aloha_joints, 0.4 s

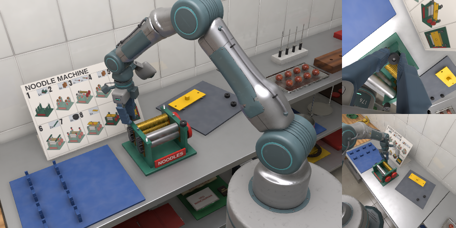R joints -10 37 92 -6 49 166, 625 83 143, 4 -7 -100, 45 -89 8, 23. Torso joints 233. Base. Camera -325 705 928, 62 -54 -57, -68 -73 -5
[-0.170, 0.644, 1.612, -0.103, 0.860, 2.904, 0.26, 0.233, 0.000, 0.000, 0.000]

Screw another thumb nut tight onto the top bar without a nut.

[-0.169, 0.644, 1.608, -0.103, 0.864, 2.903, 0.42, 0.233, 0.000, 0.000, 0.000]
